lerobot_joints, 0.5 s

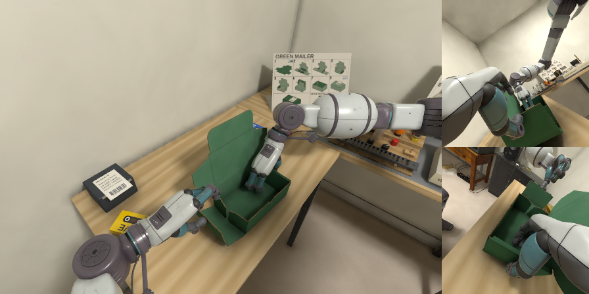R joints 61 50 -56 101 84 -67 -48, 622 -189 25, 0 -9 -100, 9 99 -9, 51, tips 21 18 153, 30 89 154, 6 91 154. L joints 56 43 -49 87 145 -64 -93, 636 69 139, -6 -79 -61, 6 61 -79, 35, tips 23 -20 140, 23 -96 141, 8 -54 93. Torso joints 513. Base. Camera 397 292 615, 51 -57 -64, -74 -67 0
{"right_j1.pos": 60.9, "right_j2.pos": 49.6, "right_j3.pos": -55.9, "right_j4.pos": 100.5, "right_j5.pos": 84.0, "right_j6.pos": -67.3, "right_j7.pos": -48.0, "right_grip.pos": 43, "right_thumb_x.pos": 21.2, "right_thumb_y.pos": 18.5, "right_thumb_z.pos": 153.1, "right_index_x.pos": 30.0, "right_index_y.pos": 89.0, "right_index_z.pos": 153.5, "right_middle_x.pos": 6.2, "right_middle_y.pos": 91.2, "right_middle_z.pos": 153.8, "left_j1.pos": 55.8, "left_j2.pos": 42.7, "left_j3.pos": -49.4, "left_j4.pos": 86.9, "left_j5.pos": 145.0, "left_j6.pos": -63.6, "left_j7.pos": -93.1, "left_grip.pos": 30, "left_thumb_x.pos": 22.8, "left_thumb_y.pos": -19.6, "left_thumb_z.pos": 140.1, "left_index_x.pos": 23.2, "left_index_y.pos": -96.3, "left_index_z.pos": 141.5, "left_middle_x.pos": 8.4, "left_middle_y.pos": -54.4, "left_middle_z.pos": 92.6, "t1.pos": 512.6, "forward.pos": 0.0, "left.pos": 0.0, "turn_left.pos": 0.0}

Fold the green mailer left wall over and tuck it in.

{"right_j1.pos": 60.9, "right_j2.pos": 49.3, "right_j3.pos": -56.4, "right_j4.pos": 100.2, "right_j5.pos": 82.9, "right_j6.pos": -67.3, "right_j7.pos": -47.9, "right_grip.pos": 30, "right_thumb_x.pos": 22.2, "right_thumb_y.pos": 28.4, "right_thumb_z.pos": 152.1, "right_index_x.pos": 29.9, "right_index_y.pos": 89.3, "right_index_z.pos": 154.4, "right_middle_x.pos": 6.2, "right_middle_y.pos": 91.7, "right_middle_z.pos": 154.2, "left_j1.pos": 56.1, "left_j2.pos": 37.2, "left_j3.pos": -48.9, "left_j4.pos": 91.7, "left_j5.pos": 140.2, "left_j6.pos": -56.3, "left_j7.pos": -87.5, "left_grip.pos": 30, "left_thumb_x.pos": 22.9, "left_thumb_y.pos": -20.1, "left_thumb_z.pos": 140.1, "left_index_x.pos": 22.4, "left_index_y.pos": -96.6, "left_index_z.pos": 141.9, "left_middle_x.pos": 8.4, "left_middle_y.pos": -54.4, "left_middle_z.pos": 92.7, "t1.pos": 512.2, "forward.pos": 0.0, "left.pos": 0.0, "turn_left.pos": 0.0}
